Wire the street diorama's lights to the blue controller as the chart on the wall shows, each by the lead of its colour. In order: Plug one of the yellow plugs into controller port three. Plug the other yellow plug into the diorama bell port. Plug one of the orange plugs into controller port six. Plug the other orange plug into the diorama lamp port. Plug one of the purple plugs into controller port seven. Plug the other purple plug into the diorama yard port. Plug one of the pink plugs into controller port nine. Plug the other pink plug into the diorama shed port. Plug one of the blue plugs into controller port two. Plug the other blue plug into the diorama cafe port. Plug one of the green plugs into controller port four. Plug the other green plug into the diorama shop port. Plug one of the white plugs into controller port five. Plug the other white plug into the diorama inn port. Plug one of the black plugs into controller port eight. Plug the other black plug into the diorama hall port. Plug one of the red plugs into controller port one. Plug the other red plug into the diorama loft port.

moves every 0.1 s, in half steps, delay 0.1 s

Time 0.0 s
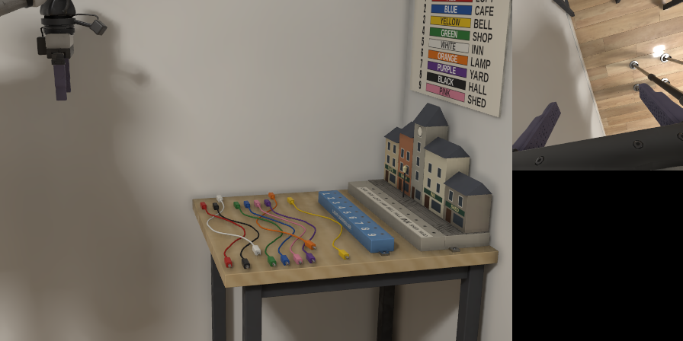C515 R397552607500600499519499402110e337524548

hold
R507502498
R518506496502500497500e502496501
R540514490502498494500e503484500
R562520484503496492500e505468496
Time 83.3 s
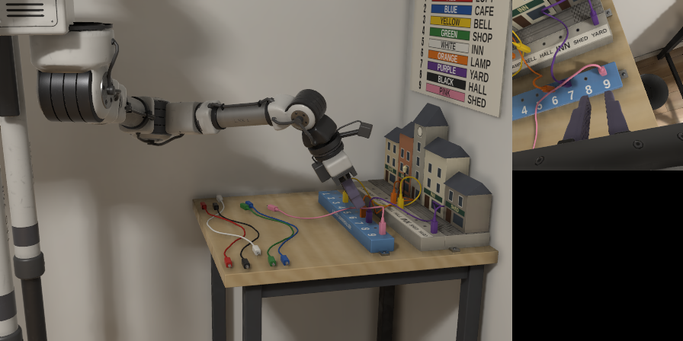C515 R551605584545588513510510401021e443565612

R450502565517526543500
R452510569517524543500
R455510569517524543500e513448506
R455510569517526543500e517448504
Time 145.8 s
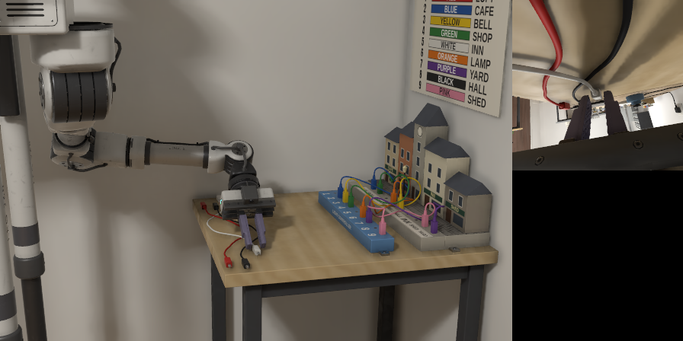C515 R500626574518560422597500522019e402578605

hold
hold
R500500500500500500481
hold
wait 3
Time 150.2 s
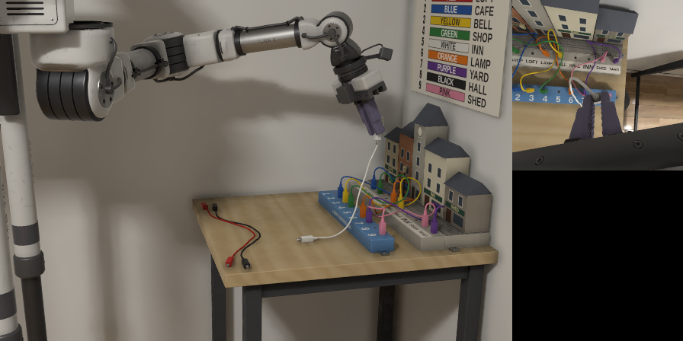C515 R563572599541591500545480413011e452530614

R466570578520516487500e432546515
R471570574520516487500
R481580562520516487500
R492592545520516487500e467556500
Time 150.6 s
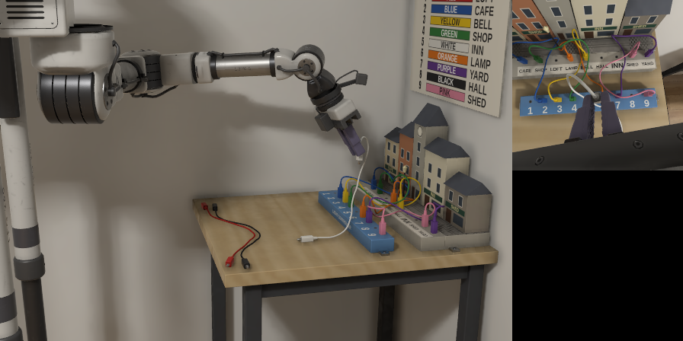C515 R556588615551586508532490406011e438540617

R505598525519516489500e479554496
R511594509515512491500e493554493
R509574501509506494500e500544493
R503548499
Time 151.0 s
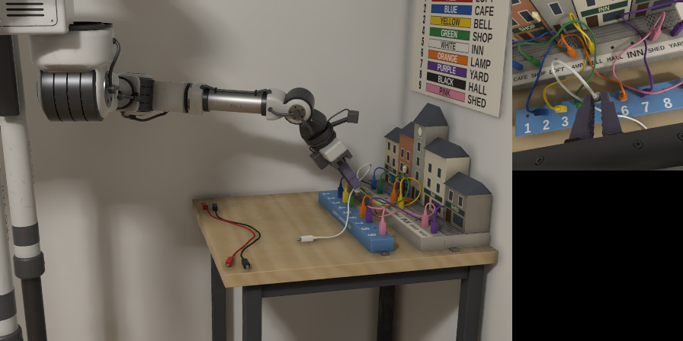C515 R557608620558580513522500402011e433552617

R500522500500500500500
R500508500
hold
R500500500
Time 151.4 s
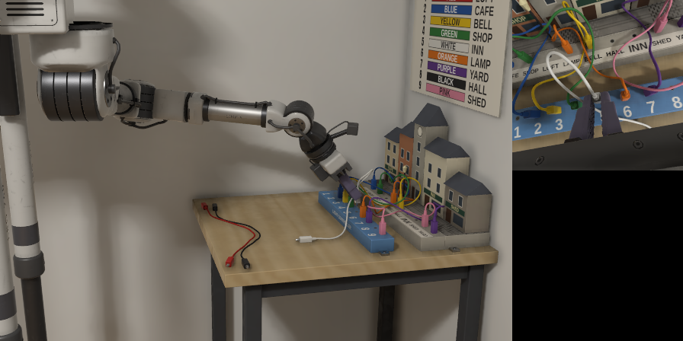C515 R558613620559580513521500402011e433556616

hold
hold
hold
R497506498
R497514498
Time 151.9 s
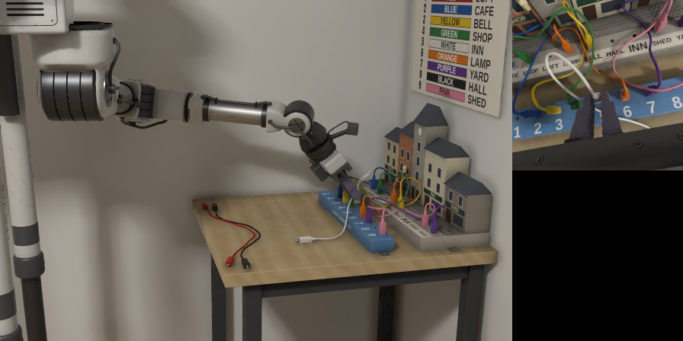C515 R558613620559580513521500402011e433556616

R498518496
R500520500
R500520500
R500520500
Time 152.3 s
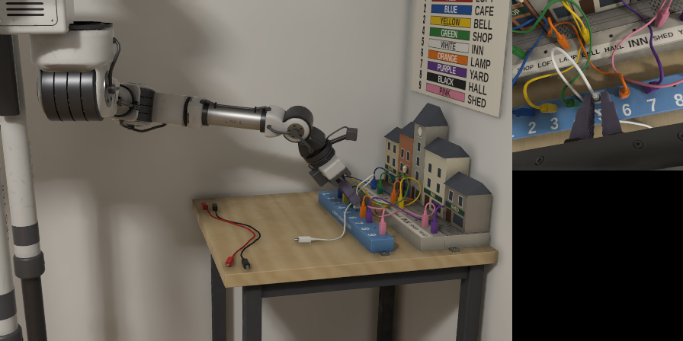C515 R557616619559580513521500402011e433558615

R500526500
R500530500
R502530501
hold
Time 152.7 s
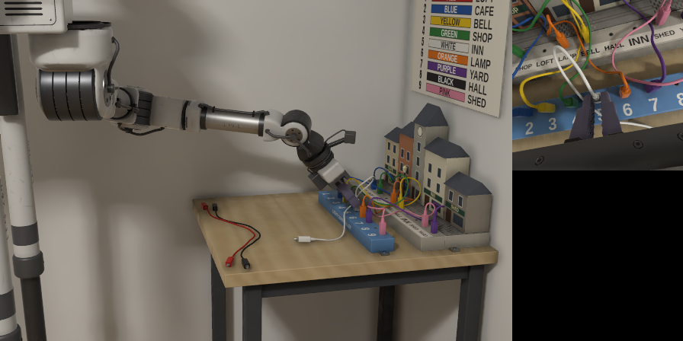C515 R557617619560579513521500402011e432560615

hold
hold
hold
hold
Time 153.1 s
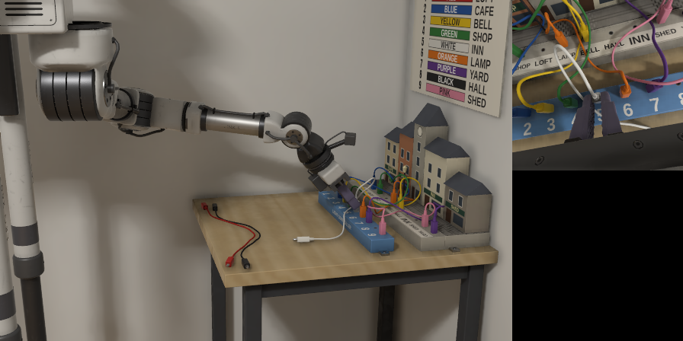C515 R557618619560579513521500402011e433560615

hold
hold
hold
R500510500
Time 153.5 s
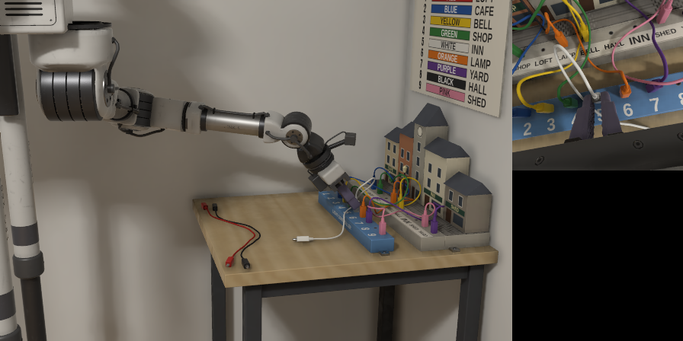C515 R557618619560579513521500402011e433560615

R500502500499500504510e505488503
R500500500
hold
hold
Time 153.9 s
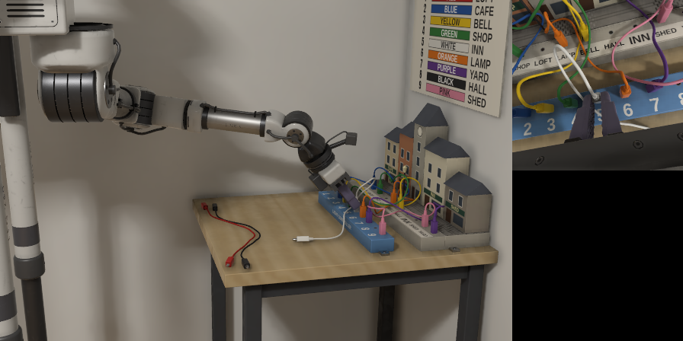C515 R557618619559580513521500402011e433559615

hold
hold
R497498501
R485482497
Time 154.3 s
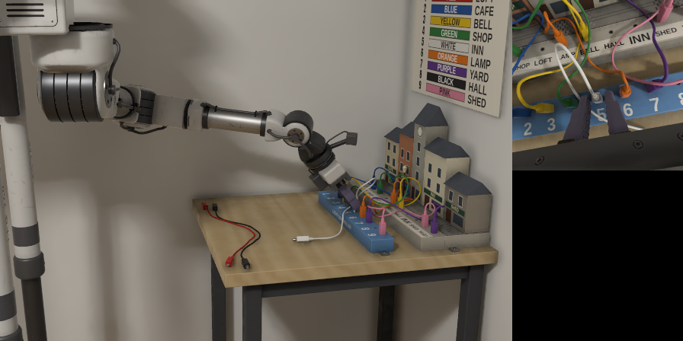C515 R557618619558580513521500402021e433558615

R473464494499500502500
R465454491497500508500
R463454490498502518500
R462462485495502533500e518432509
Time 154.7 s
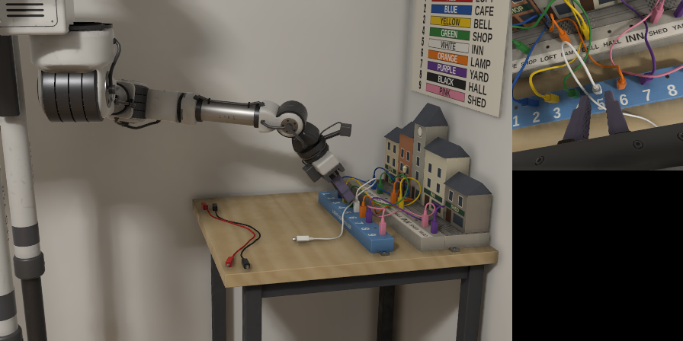C515 R552612618557582512521500402021e429555616

R461470479492502545511e539424506
R459482471490504551500
R461494465492504552500
R466506461492504552500
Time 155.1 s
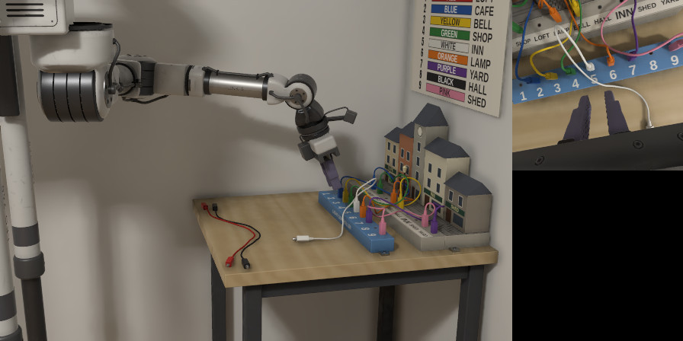C515 R543605614531595507519501402021e436541617

R469514460492504552500
R471520460492504552500
R471520460492504552500e583494476
R473520461492504552500e581500472
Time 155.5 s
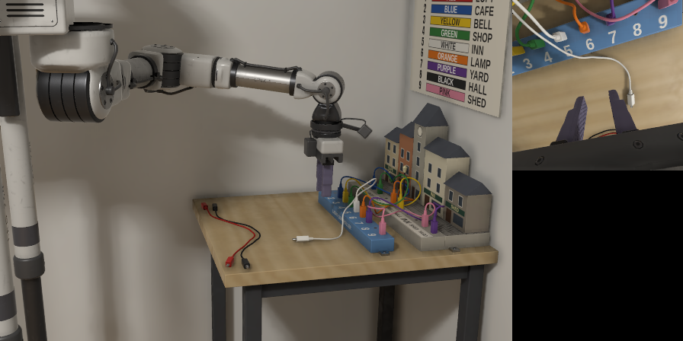C515 R536607606493600501516502401032e451537614

R474522464492504552500e580508466
R474528464492502552500e583514461
R476530463493502551500e583506454
R479532467491504549500e588510446
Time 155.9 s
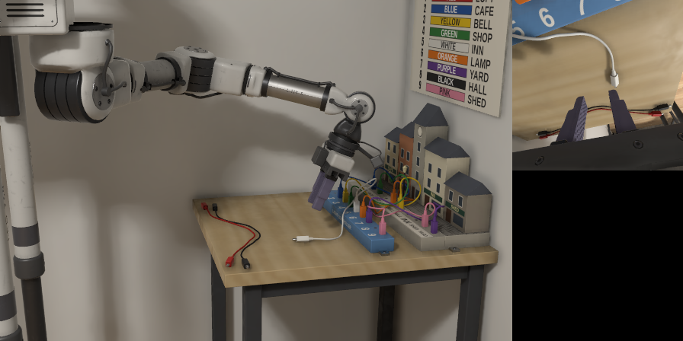C515 R530612598456590496512502401032e469538607

R479530470491504549500e587512437
R483530475494502539500e566522447
R489524481496502524500e539524466
R492514487498502513500e519516482
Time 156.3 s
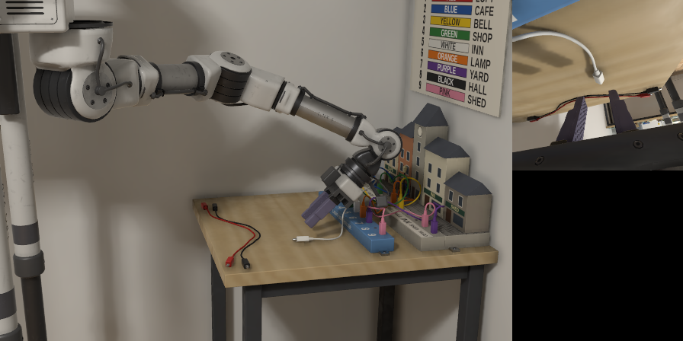C515 R526618591428570493510500400032e485541595

R496504495
hold
hold
hold
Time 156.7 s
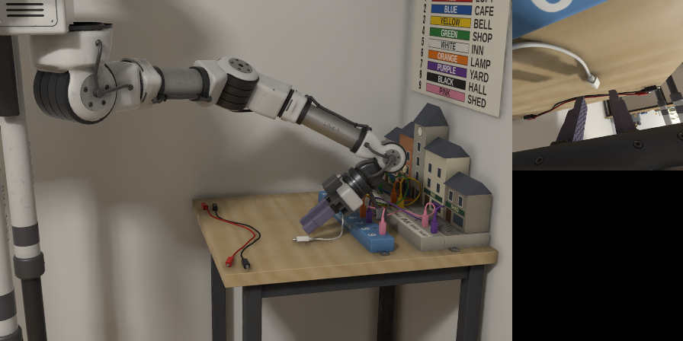C515 R525620589424565493509500400032e488543593

R502510501499498497491
R502518501501496496500
R501524503
R499524502499498497500
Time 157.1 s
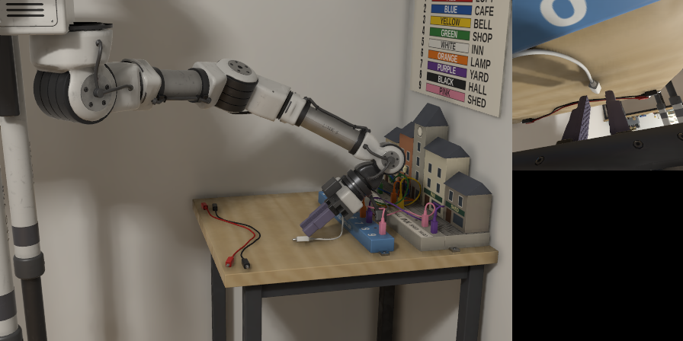C515 R525622590426567492511500401023e488544593

R500522500
R502518501
R500512500501500498500
R500506500
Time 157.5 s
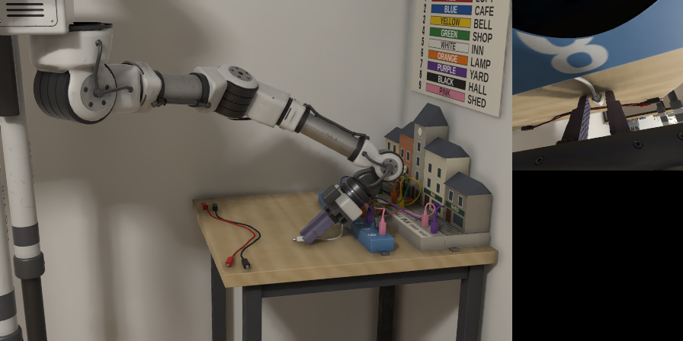C515 R525626590426567491511500401022e488547592

hold
R500504500500500500477
hold
hold
hold
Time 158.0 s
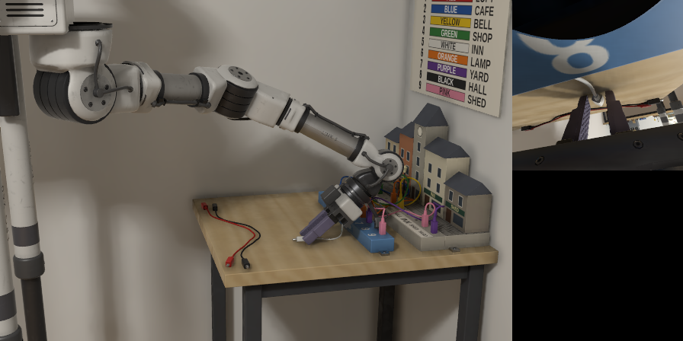C515 R526626590427567492511500401018e488547592

hold
hold
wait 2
R500470500500500493500
R506432502504500483500e468436534
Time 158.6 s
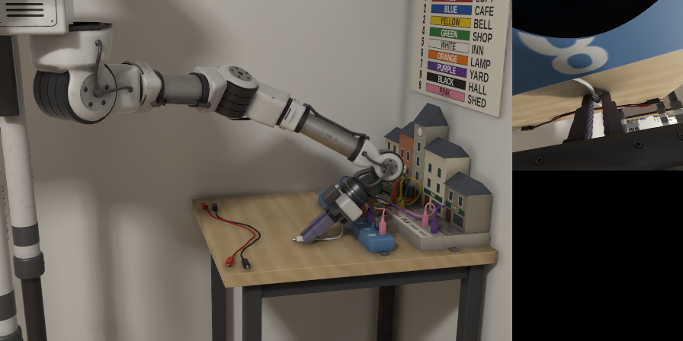C515 R526626590427568492511500401013e488547592

R523402508506498468500e455406540
R544392512507496457500e451404535
R559394515506496451500e451414528
R570400517507498449500e459420516
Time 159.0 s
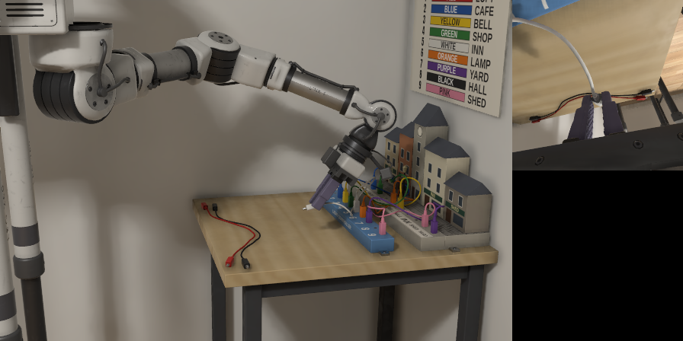C515 R532605592447585494513501401013e479530600

R576410519509498451500
R581420519509496451500
R591440522510496449500
R599458524510498449500e487480501
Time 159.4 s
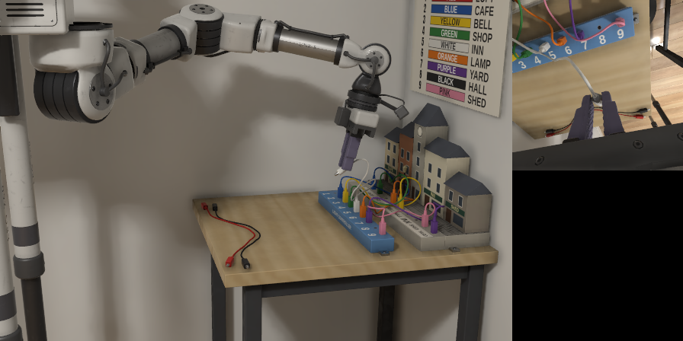C515 R549587596482598499516502401013e472516603

R602470524508498448500e493494503
R603476525508498448500e495502504
R602480524510498449500e499512504
R600484523510498449500e499514504
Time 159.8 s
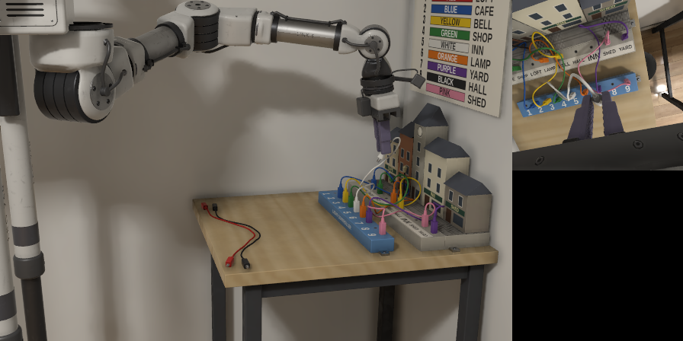C515 R571580601519598505518502402013e470514603

R588514522508496448500e492528512
R572550521508496448500e485544519
R542582513510498449500e471550526
R515602503507498452500
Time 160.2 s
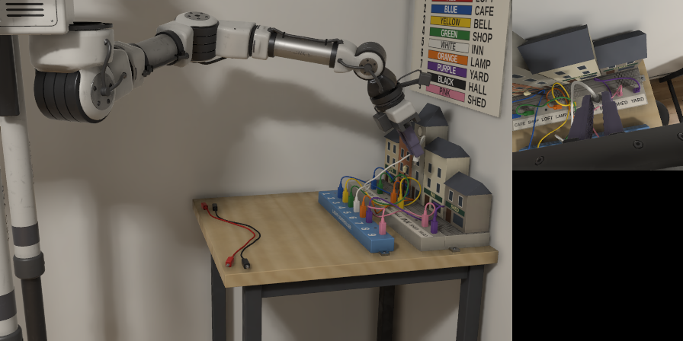C515 R589585605553584512521501402013e469520605

R499608497504500464500
R499606497502500479500
R501586498
R500556500e504538498
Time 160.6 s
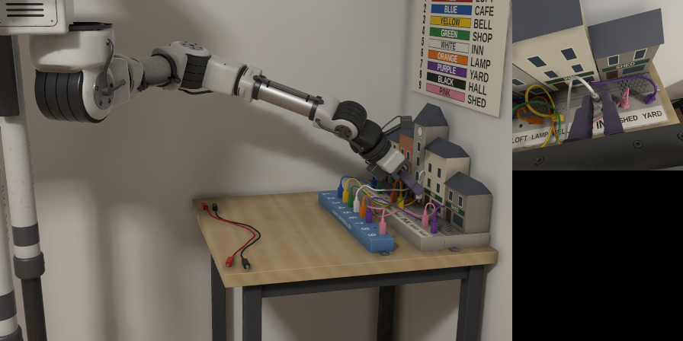C515 R589607605570570515521499402013e463535610

R498526499e504512498
R497510501e501502498
R500502500500500500500e500498500
Re500498500
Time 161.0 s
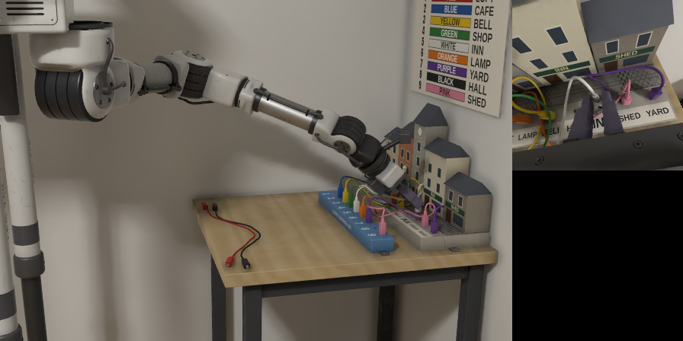C515 R589612605570570515521500402013e464540609

hold
hold
hold
hold
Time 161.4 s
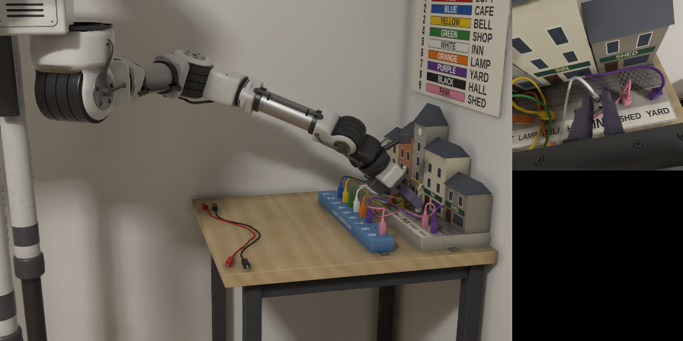C515 R589612605570569515521500402013e464540609

R499508502
R496514502
R497518501
R500518500
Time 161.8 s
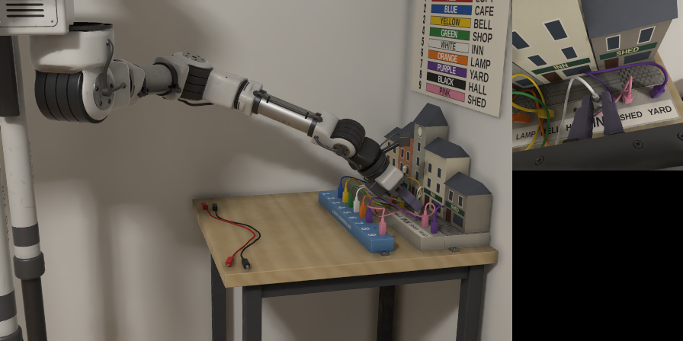C515 R589614605570569515521500402013e464541609

R500518500
R500520500
R500526500500500500500
R500528500
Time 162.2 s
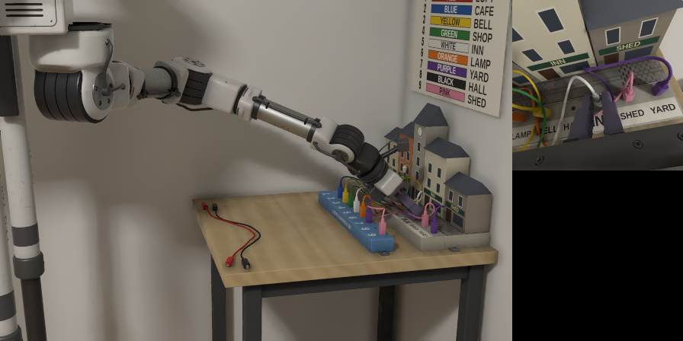C515 R589616605571569515521500402013e464544609

R500526500
hold
hold
R500512500e507490497
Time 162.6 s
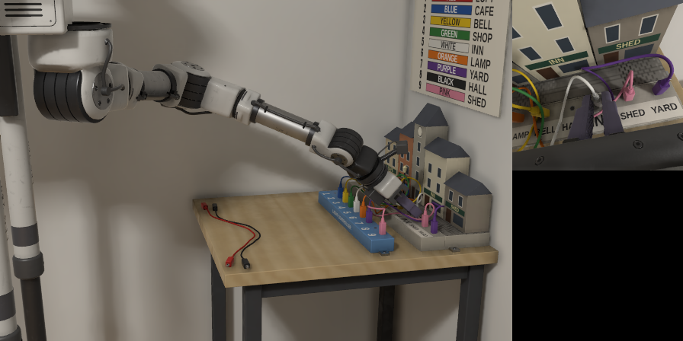C515 R589617605572568515521500402013e463546609

R500504500499498504510e508484498
R500502500e506488499
Re503498499
R500502500499500502500
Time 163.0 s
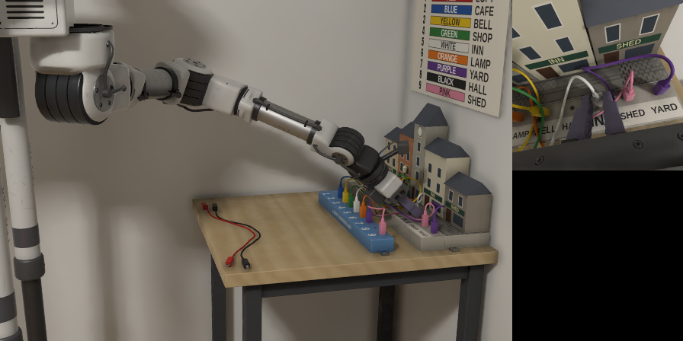C515 R589617605571569516522500402022e464544609

R496496499
R479480496
R461462491497500501500
R444448487488492507500
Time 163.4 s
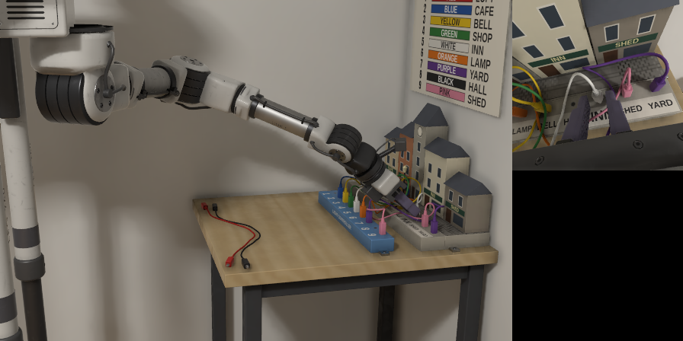C515 R586615605570569515522500402023e462543610

R433444485477484516509e456436516
R425452479469478522500e462432511
R419462478462474525500e457448510
R414480475459474526500e453466510
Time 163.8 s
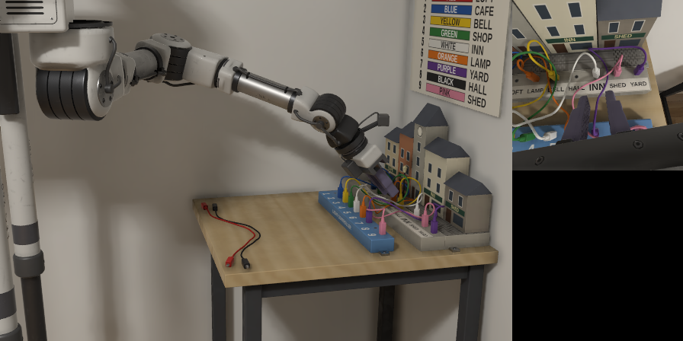C515 R571604601560579511535486407023e453532614

R415486473459474526500
R414498467461474527500
R418502461461472527500
R421508456459472526500e465502506
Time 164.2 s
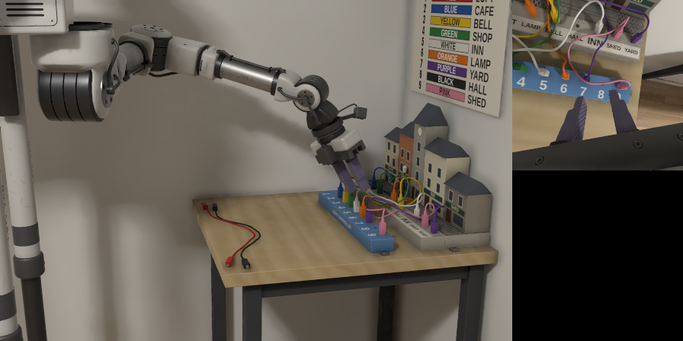C515 R553602595544590496556470423032e443527616

R424510452459474526500e465508506
R425514451459474526500e465516506
R429514448458472527500e463518505
R428514450460472529500
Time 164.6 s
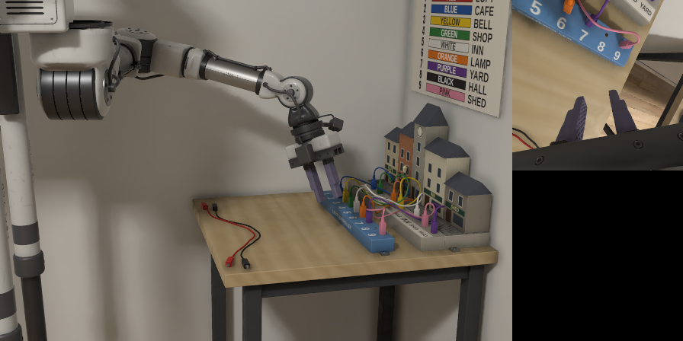C515 R537604585529593477576463447032e434529617

R428514450461474527500
R428512450460474524500
R428514450459472526500e450532503
R428514453459472526500e449528498
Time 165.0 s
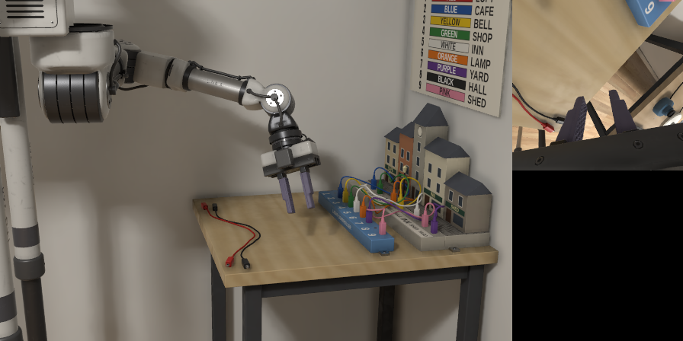C515 R521606574519587455591467475032e425534618

R430514454462474525500e446532495
R430518454462474525500e439546491
R433524456459474526500e441550488
R440536460460474524500
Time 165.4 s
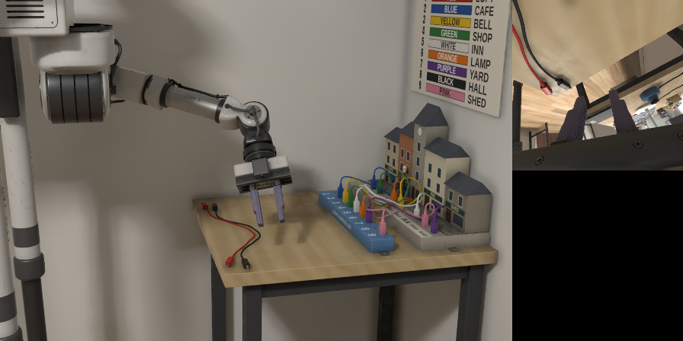C515 R506610564515574435598482502032e413542617

R448546466464476522500
R462540475475482517500
R475530484485490512500
R488516492
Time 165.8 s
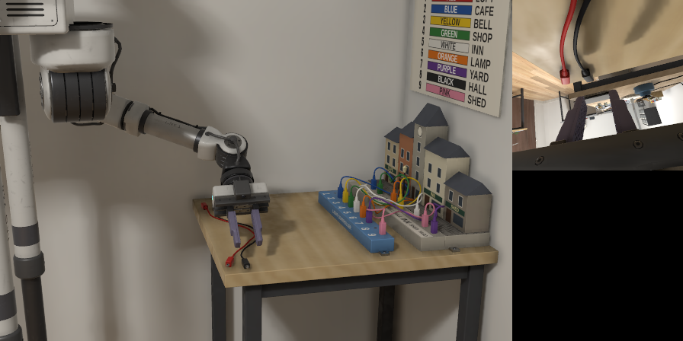C515 R496618557517560422598499520032e402553614

hold
R499500502500500500500
hold
R500502500500500500487
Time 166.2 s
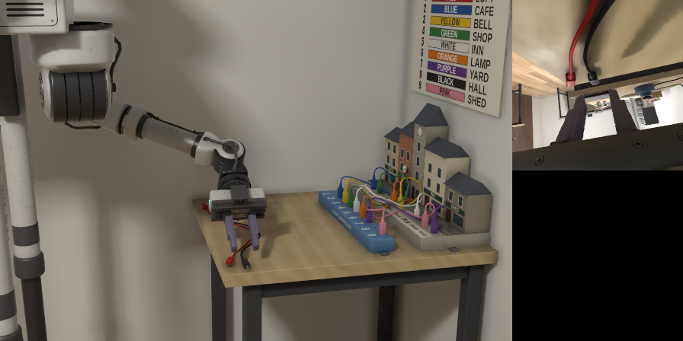C515 R495620557516559421598501521032e401554613

R500510500
R500518500503500499500
R499522502503498499500
R499522502503498499500
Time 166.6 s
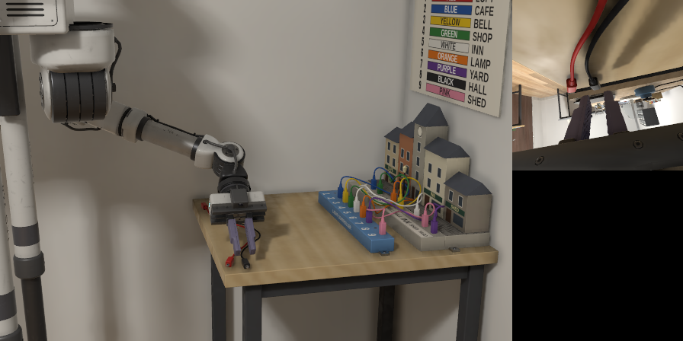C515 R495622557517559421598500521019e401555613

R499522502
R500520500
R500512500
hold
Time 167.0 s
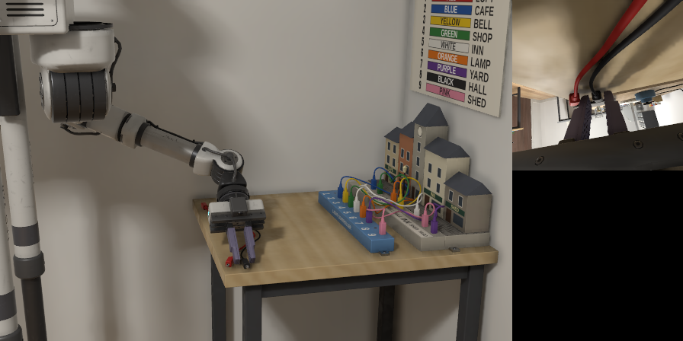C515 R494627557517560422598500522019e401557612

hold
R500500500500500500481
hold
hold
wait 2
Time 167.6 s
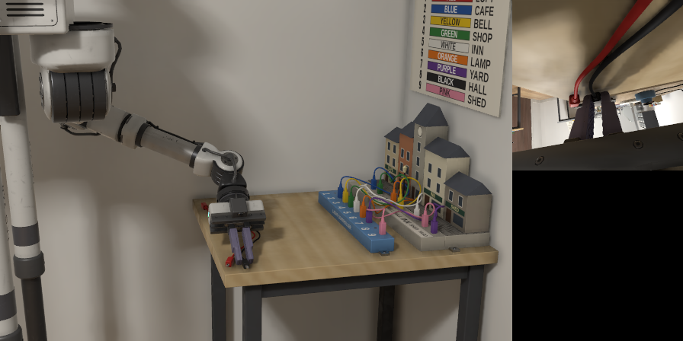C515 R494627557517560422598500522011e401558612

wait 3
R502472501508506496500e504472508
R508446505515512491500e510448514
R526438515524520485500e527442518
R545446527533528479500e547444519
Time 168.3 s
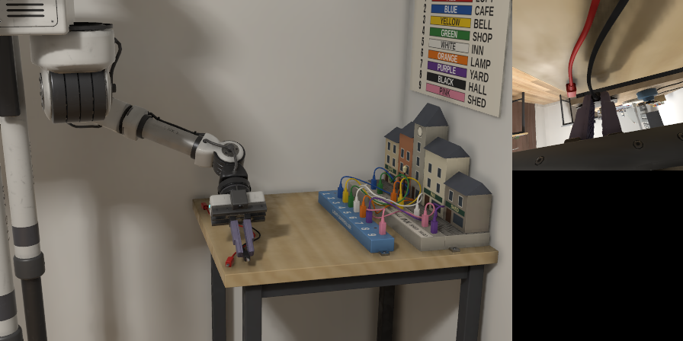C515 R495621558516564425598496517011e402552614

R558462536537532476500e564448518
R565474540537532476500e569454515
R568480542537530476500
R567482539538530475500
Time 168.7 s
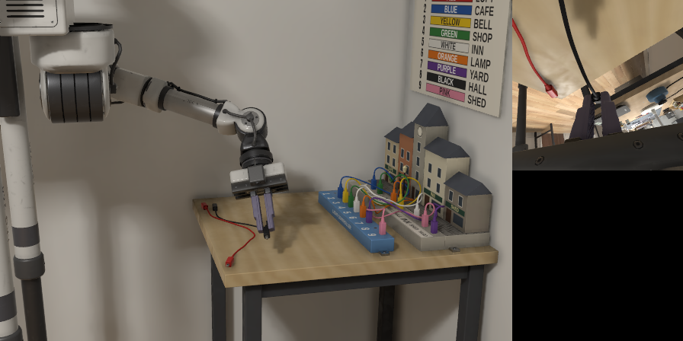C515 R507612565513579440597478492011e414541617

R567484539538532475500
R565482540538532475500e552462501
R565482540538530475500e550458497
R564484537538530475500
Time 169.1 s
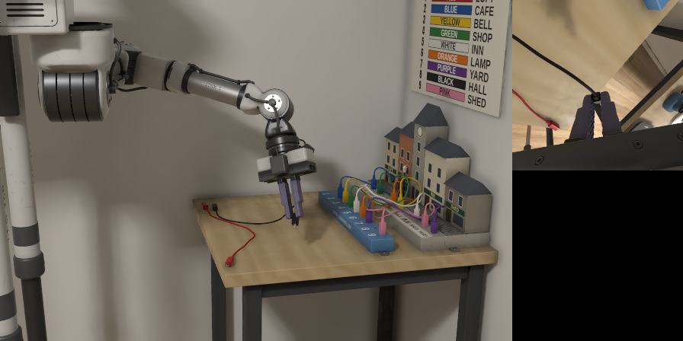C515 R521608573516590460586468462011e427534618

R564486537538532475500
R564482537540532476500
R562484536540530476500
R562486536538530475500e528476494
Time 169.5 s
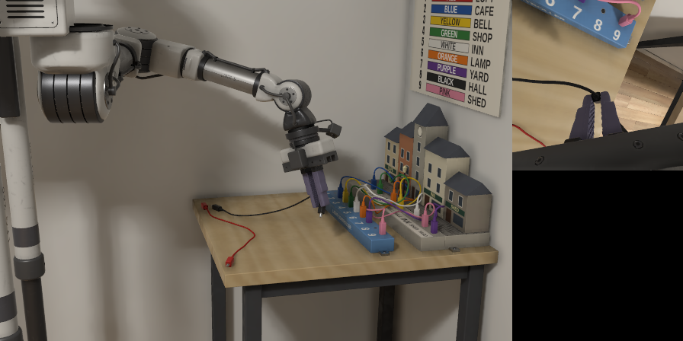C515 R535605581527595482568468433011e435527617

R561490535538532475500e525480495
R562494529537532476500e528488494
R566502524537530476500e529502495
R567508518538530475500e532510495
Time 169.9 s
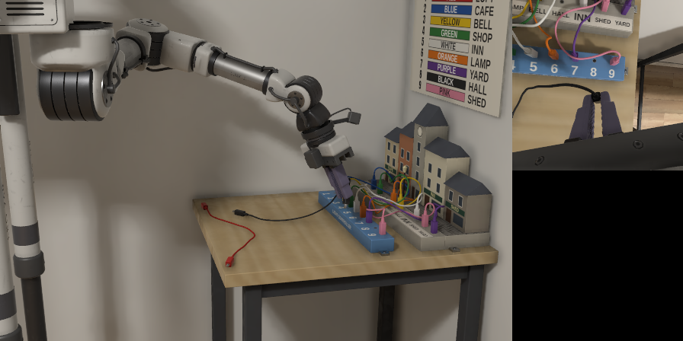C515 R549602589542591500544480413011e442524616

R563522513534528477500e535518494
R553536506527524482500
R533540505517512489500
R512538500
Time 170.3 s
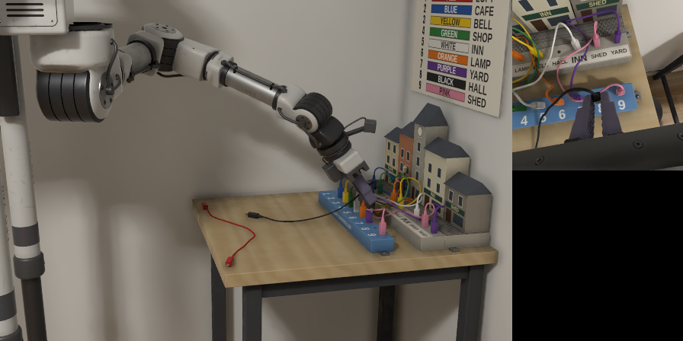C515 R562607592557582511523498403011e449528614

R502524501501500498500
hold
hold
hold
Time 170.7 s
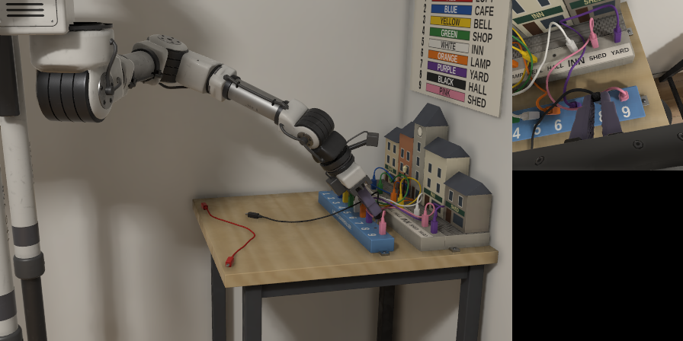C515 R564612592559580513521500402011e451532614

R476500489
R457500481e468496508
R467508488e477500506
R491516496
